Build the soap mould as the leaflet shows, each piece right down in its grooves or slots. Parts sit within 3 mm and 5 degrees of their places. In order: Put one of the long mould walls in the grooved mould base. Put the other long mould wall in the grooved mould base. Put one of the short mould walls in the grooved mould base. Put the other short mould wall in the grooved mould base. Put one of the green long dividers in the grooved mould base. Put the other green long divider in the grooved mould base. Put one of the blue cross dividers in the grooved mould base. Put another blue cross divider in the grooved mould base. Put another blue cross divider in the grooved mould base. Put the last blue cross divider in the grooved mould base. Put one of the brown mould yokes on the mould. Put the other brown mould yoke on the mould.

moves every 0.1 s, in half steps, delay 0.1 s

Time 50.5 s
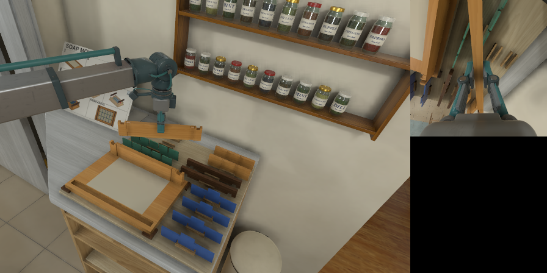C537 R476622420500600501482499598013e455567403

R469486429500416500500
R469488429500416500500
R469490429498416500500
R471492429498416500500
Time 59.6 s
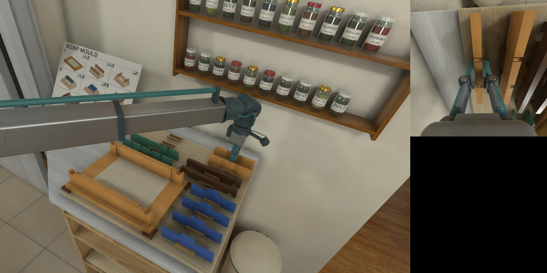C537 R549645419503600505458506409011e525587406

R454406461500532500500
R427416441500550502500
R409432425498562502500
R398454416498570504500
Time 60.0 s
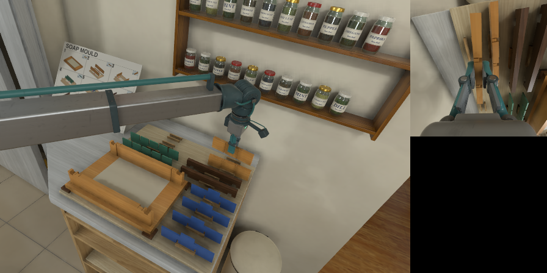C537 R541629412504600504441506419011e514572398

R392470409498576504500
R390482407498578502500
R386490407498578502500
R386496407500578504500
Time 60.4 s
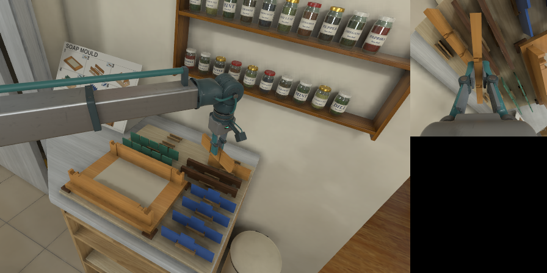C537 R523624397504600502413504452011e496569385

R386498409500578504500
R386500409500580504500
R388502409500578504500
R390504409500576504500
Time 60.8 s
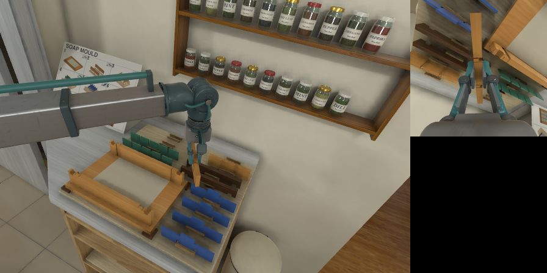C537 R504624382502600500400502495011e478569371

R396506416500572504500
R412508429500560504500
R433510445500548502500
R461508466
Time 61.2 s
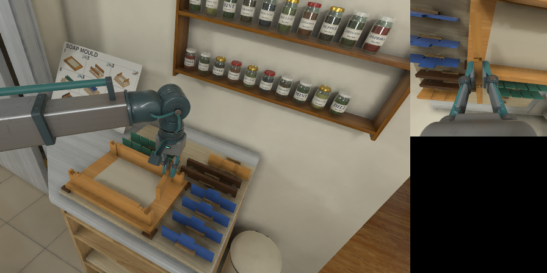C537 R489625370501600500405501530011e466570361

R481506484500514500500
R494502495
hold
hold
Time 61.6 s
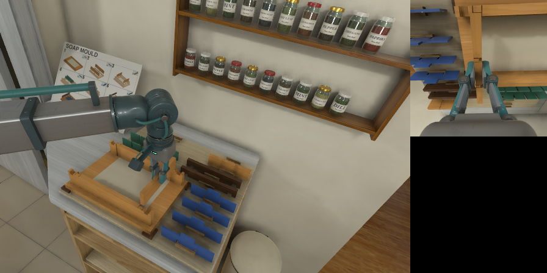C537 R484626365500600500409500542011e461571357

R500504500
R500510502498500502500
R500516502
R500522502
R500534500500500500500
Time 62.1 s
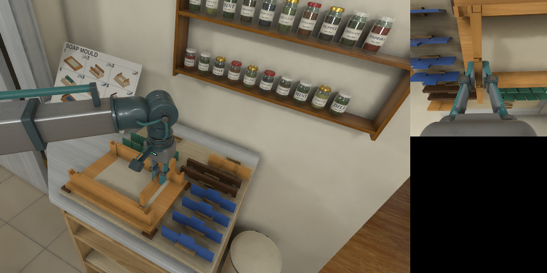C537 R484627366500600499409500542011e461572358

R500544500
R500552500
R500552500
R500546500
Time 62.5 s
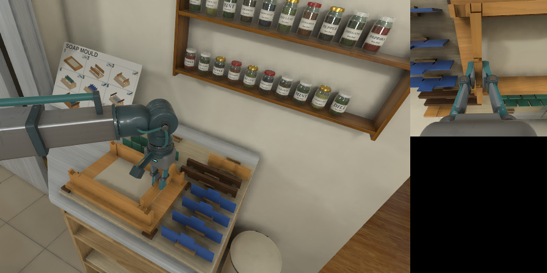C537 R484634366500600499409500542011e461578358

R500536500
hold
R500510500
hold
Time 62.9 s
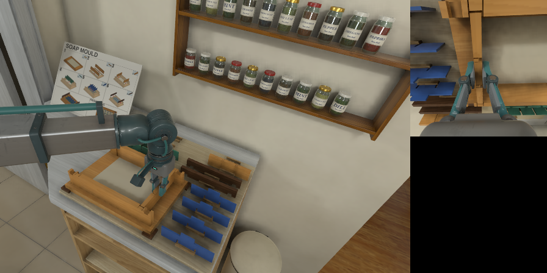C537 R484641366500600499409500542011e461583358

hold
R500502500500500500523
hold
hold
R500502500
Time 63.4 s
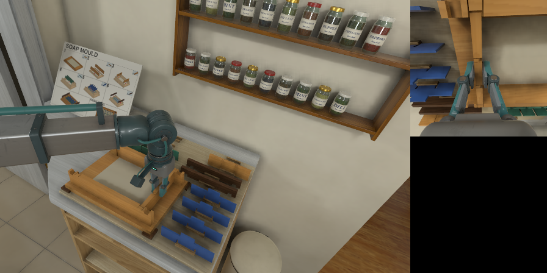C537 R484641366500600499409500542024e461584358

hold
hold
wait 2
R500474500
R506452505502506500500
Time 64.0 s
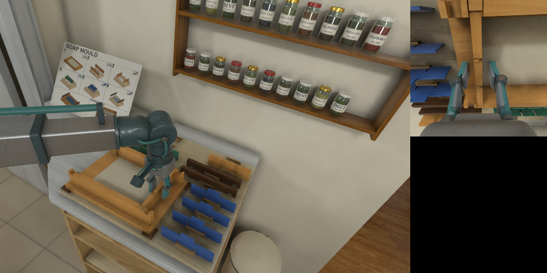C537 R484641366500600499409500542034e461584358

R528440521506524497500
R556446542511544493500
R581460558515562489500
R592474567515570487500
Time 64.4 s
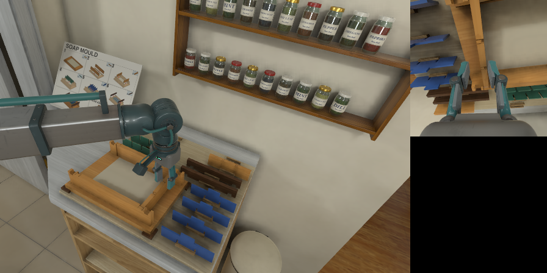C537 R490632370502600503417500555034e464577359

R598484570516574483500
R598490572516576481500
R598496570514576479500
R598498570512576479500
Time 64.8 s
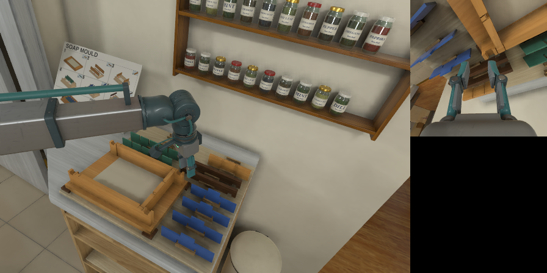C537 R508629383516598508452500588034e476574369

R598500570508576479500
R598500570506576478500
R598504568502576476500
R598506568500574476500
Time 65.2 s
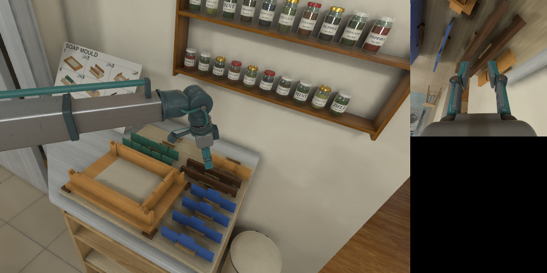C537 R524629394530595502494500600034e484576383

R594512563498572478500
R587516561498568480500
R570524549498556482500
R551528537497542486500
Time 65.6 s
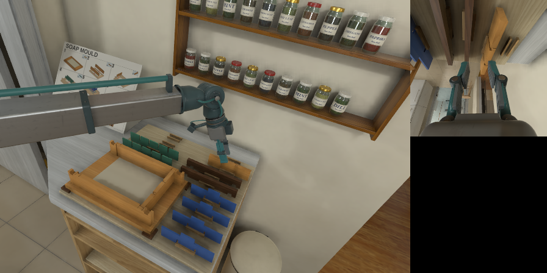C537 R539632404538591487532500595034e495580400

R530522521
hold
R504506502
hold
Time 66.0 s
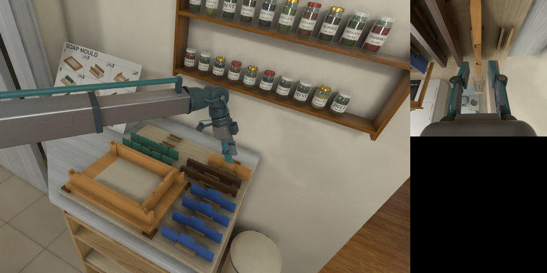C537 R542635407540590482542500591034e498583405

hold
R500500500
R500512500
R500536500500502500500
R500554500
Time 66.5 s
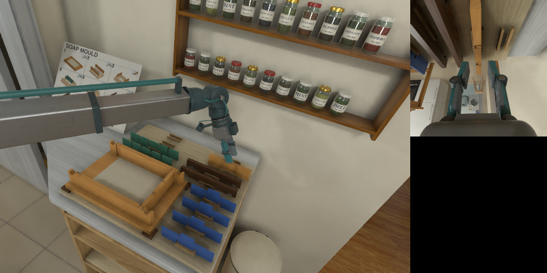C537 R542636407540590482542500591034e498585405

R500556500
R500542500
hold
R500510500
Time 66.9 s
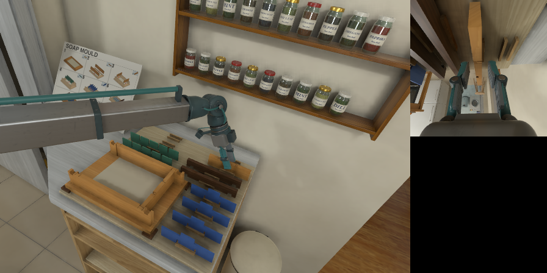C537 R542644407540590482542500591034e498591405

hold
R500500500500500502466
hold
hold
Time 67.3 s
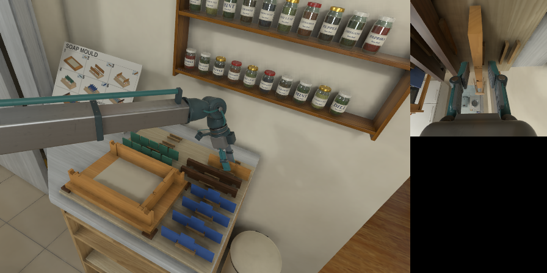C537 R542645407540590482542500591034e498592405

R500500500500500500500
hold
hold
hold
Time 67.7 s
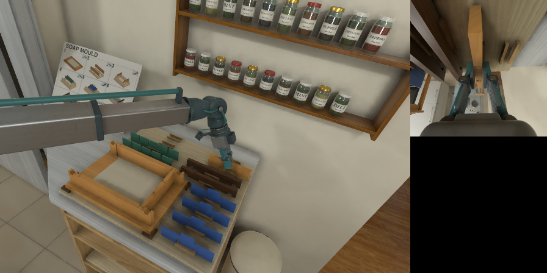C537 R542645407539590482542500591012e498592405

hold
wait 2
R498476500
R494450499500498500500
R474420496500490500500
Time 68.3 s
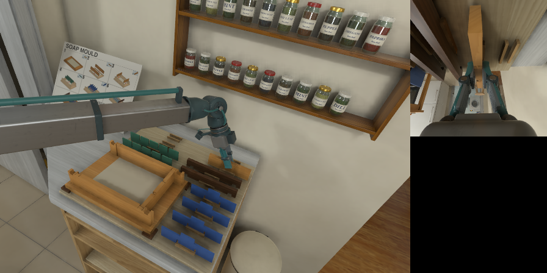C537 R542643407540590482542500591011e498592405

R449408491500478500500
R419414486500466500500
R397428482500458500500
R381448481500452500500
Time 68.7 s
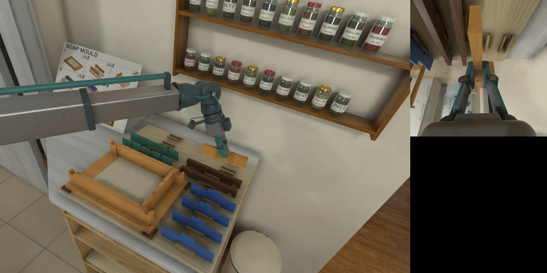C537 R531628405542590488527500596011e485577399

R373462480500448500500
R367474479500446500500
R365480479500444500500
R365486479500444500500
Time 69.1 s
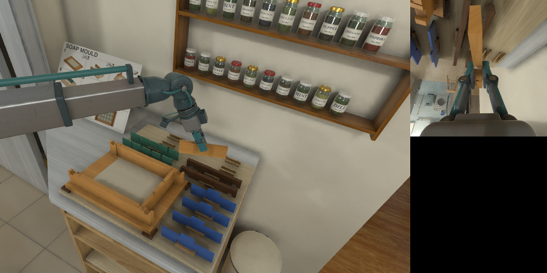C537 R510622401544590501497500600011e463572388

R365492479500444500500
R365496479500444500500
R364498477500444500500
R364498477500444500500
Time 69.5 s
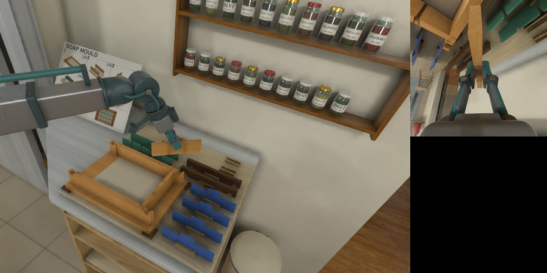C537 R487621398541590515465500594011e442572377

R364500477500444500500
R363502479500444500500
R363502479500444502500
R363504479500444502500
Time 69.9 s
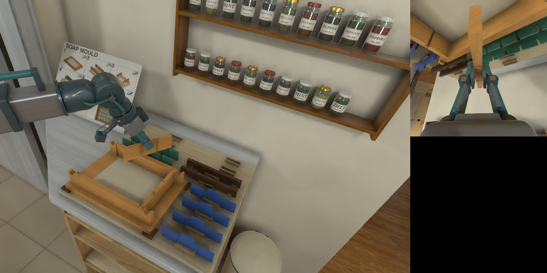C537 R467621395536590526440501580011e428572369

R363506479500444502500
R367510479500446500500
R377512480500450500500
R399516482500458500500
